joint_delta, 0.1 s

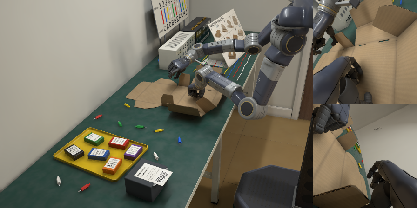R joints 15 49 -43 35 106 -52 -119, 676 -43 58, 51 37 -78, 4 89 45, 29, tips 16 16 107, 16 78 107, 6 43 74, -10 40 66, -21 39 60. L joints 33 25 -63 85 36 -61 -23, 485 40 -1, 0 0 -100, -64 77 0, 29, tips 16 -16 107, 16 -78 107, 6 -43 74, -10 -40 66, -21 -39 60. Torso joints 592. Base. Camera -7 1482 858, 40 -77 -50, -90 -43 -5

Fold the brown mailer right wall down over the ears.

R491492512479506501470499t500500500i500500500m500500500l499500500 L501495498484505513488503t500503501i500499501m500500499r500500500l500500500 B500500500
